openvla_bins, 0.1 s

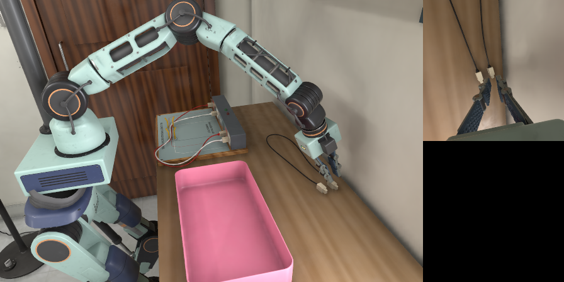R 349 93 891, 46 68 57, 81 -58 4, 17. Base. Camera 621, -7 -86 -50

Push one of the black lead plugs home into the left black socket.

129 131 137 128 126 129 31 128 128 128
